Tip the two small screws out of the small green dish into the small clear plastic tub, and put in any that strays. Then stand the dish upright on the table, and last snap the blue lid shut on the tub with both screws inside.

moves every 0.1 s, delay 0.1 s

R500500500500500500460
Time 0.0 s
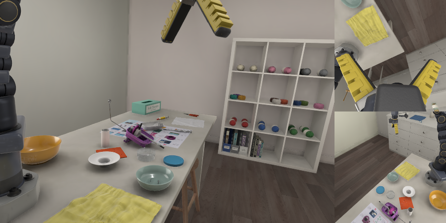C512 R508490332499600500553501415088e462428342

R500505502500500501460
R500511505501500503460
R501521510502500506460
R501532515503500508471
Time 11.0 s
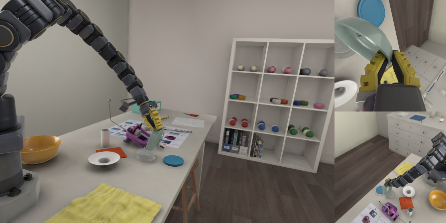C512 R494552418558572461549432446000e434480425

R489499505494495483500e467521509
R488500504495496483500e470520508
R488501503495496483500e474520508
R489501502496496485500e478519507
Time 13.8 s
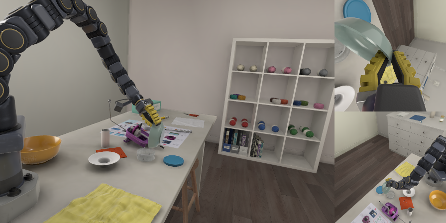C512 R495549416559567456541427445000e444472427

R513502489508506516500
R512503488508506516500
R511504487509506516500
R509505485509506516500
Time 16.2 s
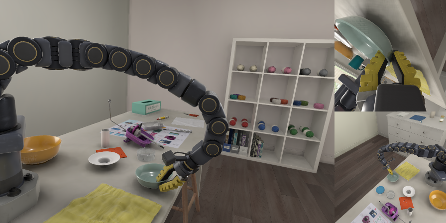C512 R503578371436574519534550421000e502506367

hold
hold
R500500500500500500516
hold
hold
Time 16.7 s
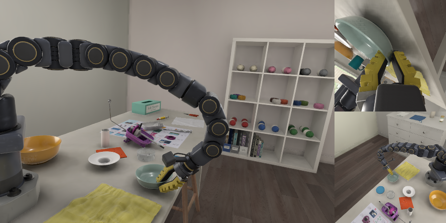C512 R503578372436574519534550420014e502506367

hold
hold
hold
R501492497e502492494
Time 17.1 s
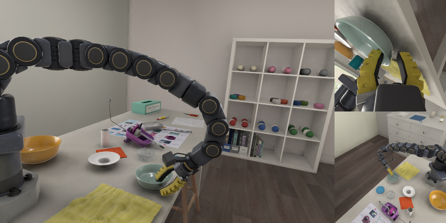C512 R503578372436574519534550420024e502506367

R503484494e503483490
R506477495500500499500e501477491
R508473500499500496500
R508480516497499491500
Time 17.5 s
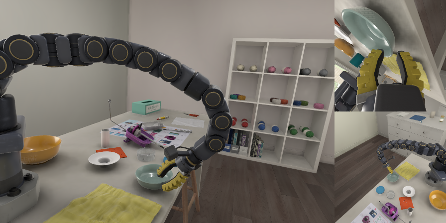C512 R505569370438576519536549420024e503497364

R508488533496498487540
R507494543495498485540
R509495545495498482540
R508498544495498482525
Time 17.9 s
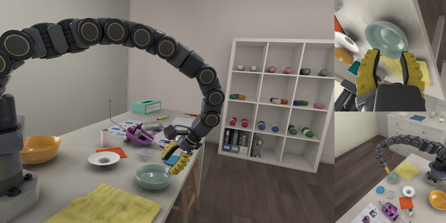C512 R508566387456589512548534419067e497485375

R507499542495498482500
R508502542494498481500
R508503543495498482500
R508504542496499483500
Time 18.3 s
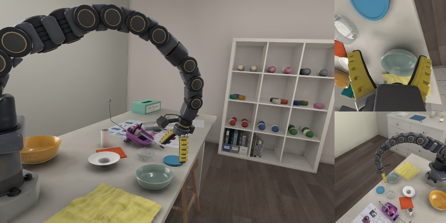C512 R511566406482598504557514419075e491480390

R506505539496499485500
R505504530497499489500
R503503520498499493500
R502502510
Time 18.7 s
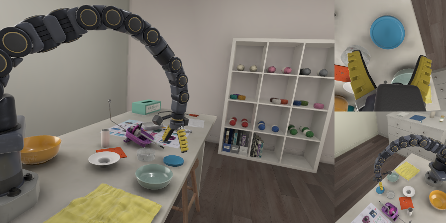C512 R512568418498600500559501420075e485481402

hold
hold
hold
R500507500
R500516499
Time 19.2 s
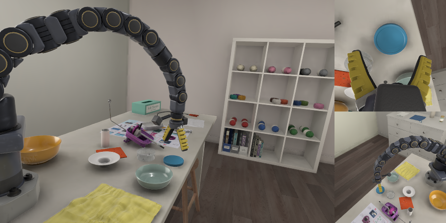C512 R513568420500600500560500420075e486482403

R500525499
R500529499
R499525500
R500517500
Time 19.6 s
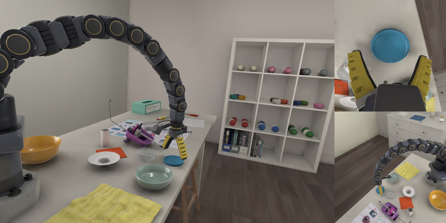C512 R512579419499600500559500420075e487491405

R500509500
R500504500
hold
R500500500500500500478
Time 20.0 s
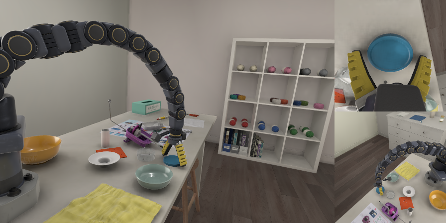C512 R513583420500600500560500420075e488493405

R500500500
hold
hold
hold
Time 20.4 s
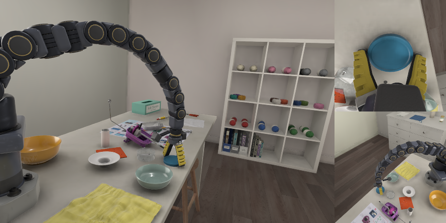C512 R513582420500600500560500420065e488493405

hold
R500496500
R499490500500500500490
R498483500
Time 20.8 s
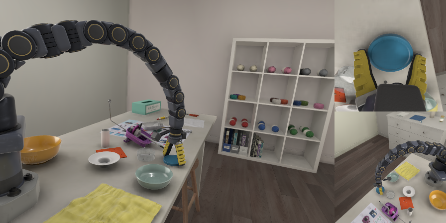C512 R512580420500600500560500420064e487491405

R496480500
R496482501
R497488501
R499494500
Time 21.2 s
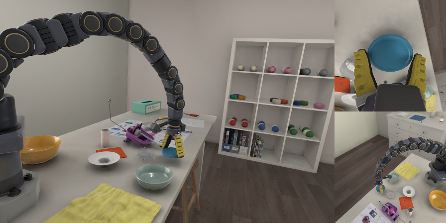C512 R511573420500600500560500420064e485484404

hold
R501499500
hold
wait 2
R496494499500499499500
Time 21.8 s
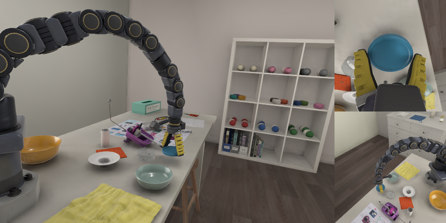C512 R511572420500600500560500420064e485484404

R491488497501497498500
R485481494503495497500
R477479490504493496500
R474480489504492495500
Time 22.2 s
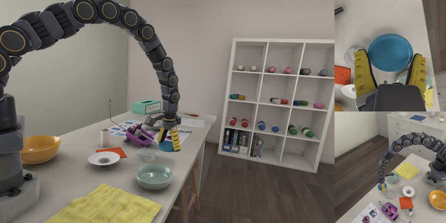C512 R503564416506600506566500425064e481474399

R472486489503492495500
R477492491503494496500
R485495494502496498500
R492499497
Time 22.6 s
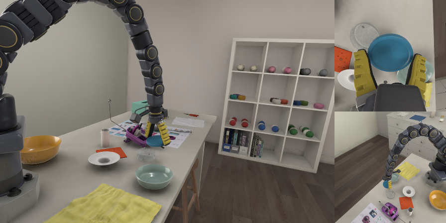C512 R495561413510599510572500431064e474467395

R498500499500500500504
hold
R500500500
hold
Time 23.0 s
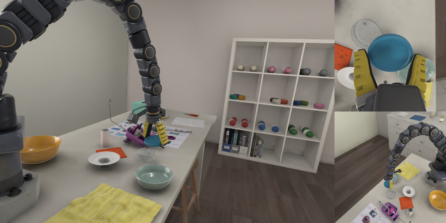C512 R494561413510599510572500431064e474467394

hold
R496503504501500499500
R492506509
R487510514502500498500
R483514518503500497500
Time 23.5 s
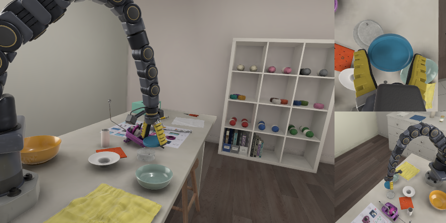C512 R492563415511599511572500431064e472468398

R483518519503499497500
R487519517503500498500
R491517510502500499500
R496513505
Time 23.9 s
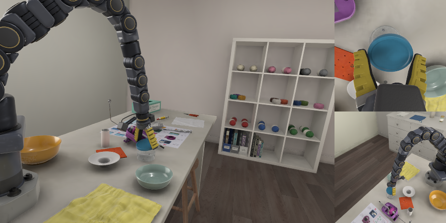C512 R485570422514598515572500431064e468475405

R499510503
R501508502
R502504502
R504501503
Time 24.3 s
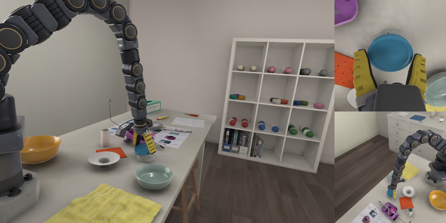C512 R485574423514598516572501431064e469478407

R504501504499500501500
R504501503497500502500
R503502502495500505500
R502503502493500508500
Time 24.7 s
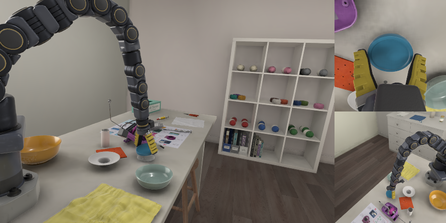C512 R486575425512598513572500431064e470479409

R501504502492500509500
R501504502492500508500
R501503501495500505500
R500501500498500502490
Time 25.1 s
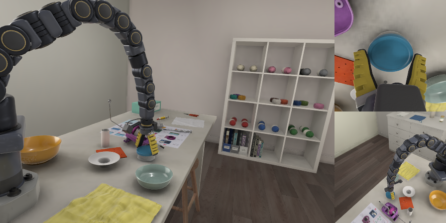C512 R487577426501600501572500431064e473481412

hold
hold
hold
hold
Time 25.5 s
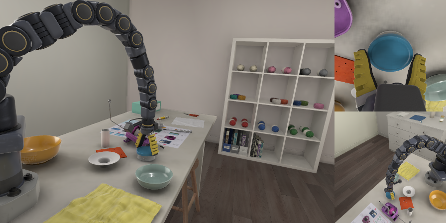C512 R487577425500600500572500431064e473481412

R500500500500500500511
hold
hold
hold
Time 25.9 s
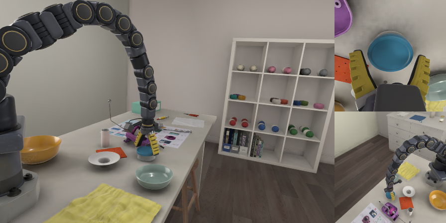C512 R487577425500600500572500431072e473481412

R501496500
R500488500
R500486500
R500491500
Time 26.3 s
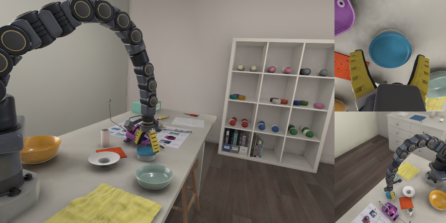C512 R487572426500600500572500431071e472478411

hold
hold
R500500500500500500460
R500500500500500500460
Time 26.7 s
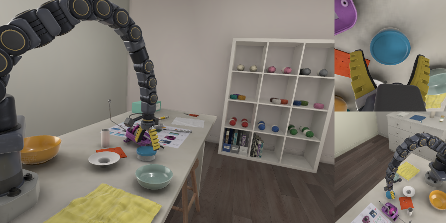C512 R487572426500600500572500431070e472477411

R500500500500500500460
R500500500500500500460
R500500500500500500474
hold
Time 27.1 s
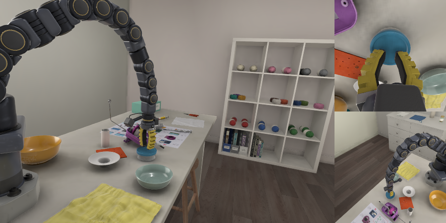C512 R487572426500600500572500431005e472477411

hold
hold
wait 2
R500504500
R499509500
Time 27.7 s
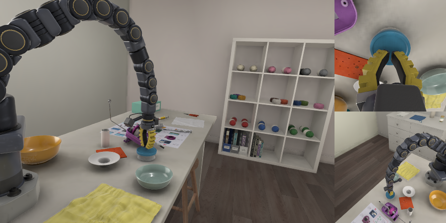C512 R487572426500600500572500431004e472478411

R499510500
R499509499
R499510499
R498513499
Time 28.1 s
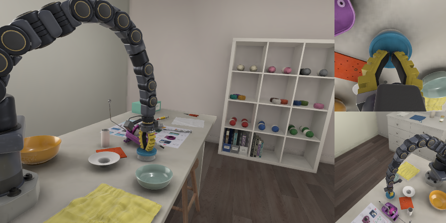C512 R487575426500600501572500431006e472480412

R498516498
R498517498
R497518498499500501500
R497516498
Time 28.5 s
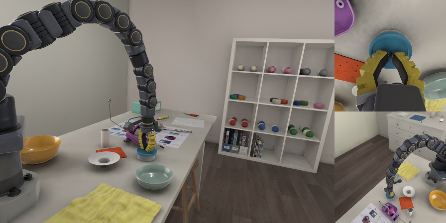C512 R487575426501600501572500431008e472480412

R498510498
R499503499
R499496499
R500492500
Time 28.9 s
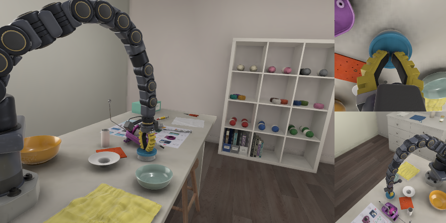C512 R487574426500600500572500431004e472479412

R501492500
hold
R500499500
hold
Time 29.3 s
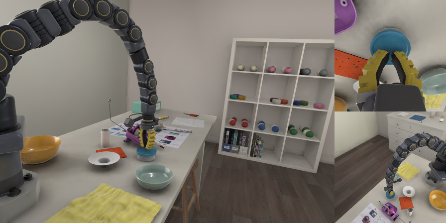C512 R487572426500600500572500431004e472478411

R500500500500500500540
R500500500500500500540
R500500500500500500540
R500500500500500500540
hold
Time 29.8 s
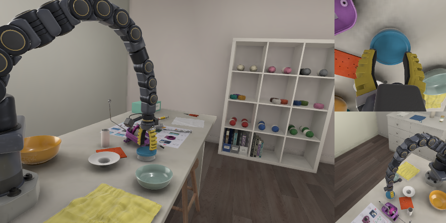C512 R487572426500600500572500431066e472478411

hold
R500501500
R500505500
R500509500
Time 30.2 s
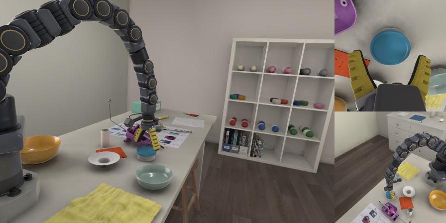C512 R487573426500600500572500431073e472478411

R500511500
R500510500
R500506500
hold
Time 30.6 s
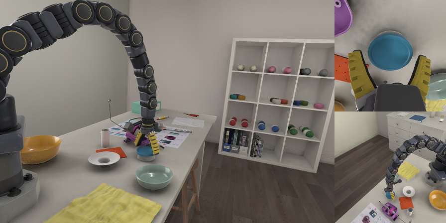C512 R487577425500600500572500431073e473482412

R500500500500500500480
hold
hold
hold
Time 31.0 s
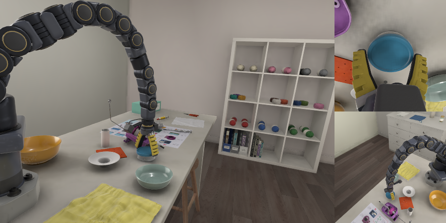C512 R487577425500600500572500431065e473482412

hold
hold
R500496500
R500492500500500500490
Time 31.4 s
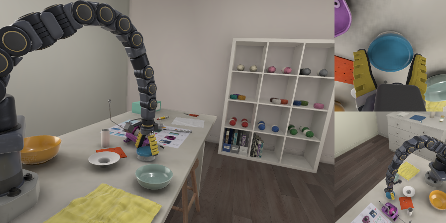C512 R487576425500600500572500431065e473481412

R500493500
hold
hold
hold
hold
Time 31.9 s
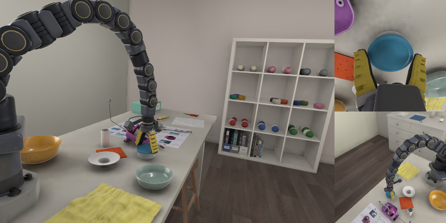C512 R487575425500600500572500431064e472480412

hold
R500503501
R500505501
R500505500
R501505500
hold
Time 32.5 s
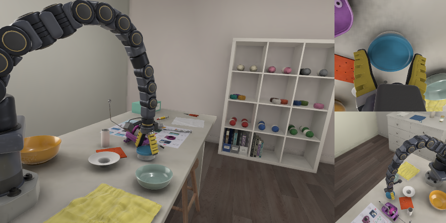C512 R487577425500600500572500431064e473482412

hold
R500501500500500499512
hold
hold
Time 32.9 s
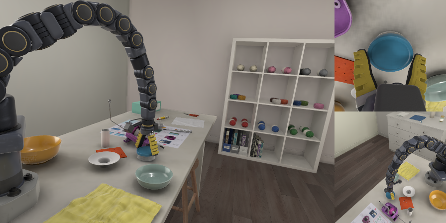C512 R487577426500600500572500431072e473482412

hold
R500498500
R500493500
R499486500500500500515
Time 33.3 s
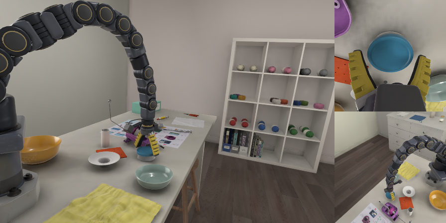C512 R487576426500600500572500431073e472481412

R497476498
R494469495
R487464489
R481463484
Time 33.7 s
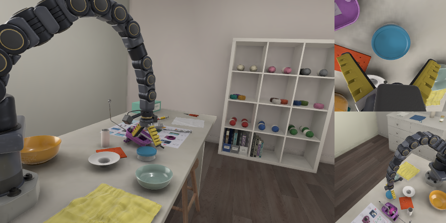C512 R485565424501600500572500431088e468469408

R480467484
R482473486
R487481489
R492487493
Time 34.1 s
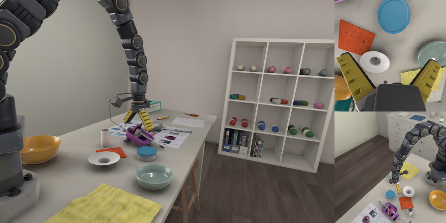C512 R477552417501600500572500431088e461457401

R496494497
hold
hold
hold
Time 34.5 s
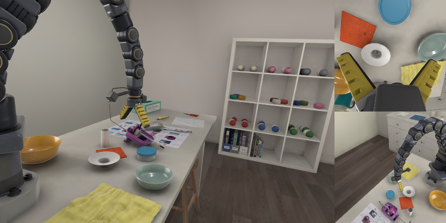C512 R475550416500600500572500431088e459456400

hold
hold
hold
hold
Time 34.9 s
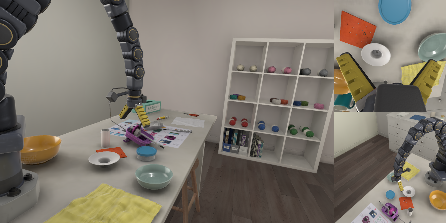C512 R475550416500600500572500431088e460456400

hold
hold
hold
hold
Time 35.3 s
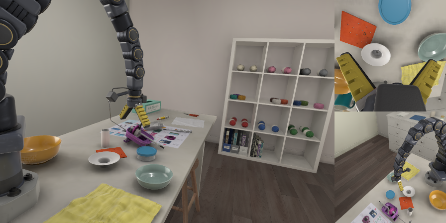C512 R475550416500600500572500431088e460456400

done
